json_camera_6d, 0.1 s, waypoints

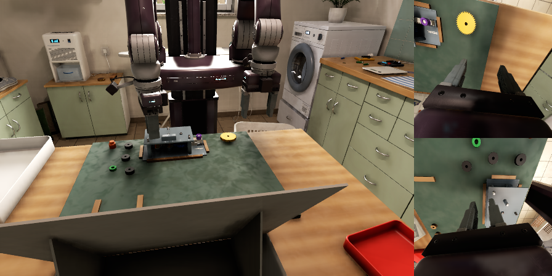R -153 -18 693, -1 87 49, -37 -46 81, 28. L 152 -77 740, -2 87 49, 99 -6 15, 70. Base. Camera 444, 1 -87 -49
{"right": {"position": [-0.153, -0.018, 0.693], "rotation": [-0.931, 0.171, -0.324, -0.366, -0.461, 0.808], "gripper": 0.028}, "left": {"position": [0.152, -0.077, 0.740], "rotation": [-0.161, -0.491, 0.856, 0.987, -0.061, 0.151], "gripper": 0.070}, "base": [0.000, 0.000, 0.000]}

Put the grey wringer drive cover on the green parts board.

{"right": {"position": [-0.117, -0.031, 0.720], "rotation": [-0.981, 0.091, -0.169, -0.192, -0.489, 0.851], "gripper": 0.028}, "left": {"position": [0.152, -0.076, 0.740], "rotation": [-0.161, -0.490, 0.856, 0.987, -0.060, 0.151], "gripper": 0.070}, "base": [0.001, 0.000, 0.000]}
